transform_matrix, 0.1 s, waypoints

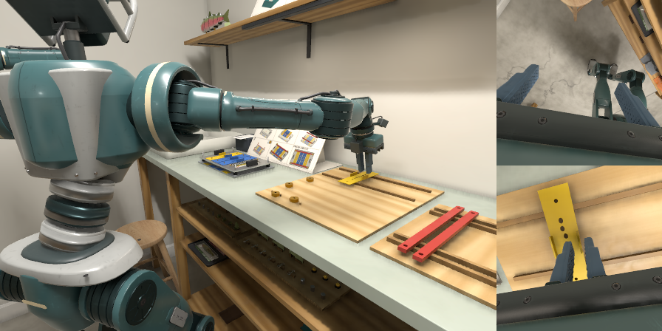R 488 -635 54, 21 -16 -97, -60 -80 0, 17. L 365 370 236, 0 0 -100, 0 -100 0, 110. Base. Camera -458 -530 327, 92 29 -28, 29 -96 -3
right matrix: 0.770 -0.604 0.207 0.488 -0.583 -0.797 -0.158 -0.635 0.260 0.001 -0.966 0.054; gripper: 0.017
left matrix: 1.000 0.001 0.001 0.365 0.001 -1.000 0.000 0.370 0.001 0.000 -1.000 0.236; gripper: 0.110
base: 0.000 0.000 0.000

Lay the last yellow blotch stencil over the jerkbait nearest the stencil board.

right matrix: 0.769 -0.605 0.207 0.488 -0.584 -0.796 -0.159 -0.634 0.261 0.002 -0.965 0.043
base: -0.001 0.000 0.000
